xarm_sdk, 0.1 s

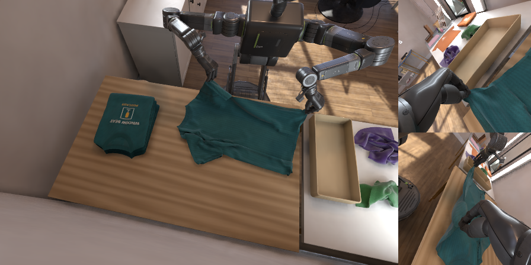R 332 -303 182, 16 -4 -99, 31 95 1, 0, tips 14 44 124, 22 49 125, 8 54 128, -13 47 122, -28 49 109. L 462 221 141, 0 0 -100, -41 -91 0, 0, tips 12 -46 124, 21 -47 125, 2 -51 126, -12 -47 122, -27 -49 109. Base. Camera 1050 -258 1070, -40 -6 -92, -13 99 -1
right.set_servo_cartesian([332.1, -303.0, 182.4, 179.4, 9.5, 161.9])
right.set_gripper_position(0)
right.move_thumb(13.7, 44.3, 123.9)
right.move_index(21.7, 49.2, 125.3)
right.move_middle(7.8, 53.7, 127.8)
right.move_ring(-12.9, 47.2, 122.1)
right.move_little(-27.9, 49.3, 109.2)
left.set_servo_cartesian([462.2, 220.6, 141.2, -179.7, -0.1, -24.0])
left.set_gripper_position(0)
left.move_thumb(11.9, -45.5, 124.1)
left.move_index(21.0, -47.3, 124.6)
left.move_middle(2.1, -51.1, 125.7)
left.move_ring(-12.2, -46.8, 122.0)
left.move_little(-27.3, -48.9, 108.7)
base.move(0.0, 0.0, 0.0)

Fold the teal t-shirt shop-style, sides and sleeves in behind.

right.set_servo_cartesian([347.1, -306.7, 197.0, 179.5, 10.9, 162.7])
right.move_thumb(19.5, 78.9, 103.6)
right.move_index(18.5, 28.5, 114.7)
right.move_middle(4.9, 38.8, 119.5)
right.move_ring(-12.8, 47.4, 122.0)
right.move_little(-27.8, 49.5, 109.1)
left.set_servo_cartesian([472.3, 219.4, 157.4, -179.7, 0.1, -24.7])
left.move_thumb(20.3, -80.8, 105.1)
left.move_index(18.6, -27.7, 115.1)
left.move_middle(4.6, -40.2, 120.0)
left.move_ring(-12.2, -46.7, 122.0)
left.move_little(-27.4, -49.0, 108.7)
base.move(-0.1, 0.0, 0.0)
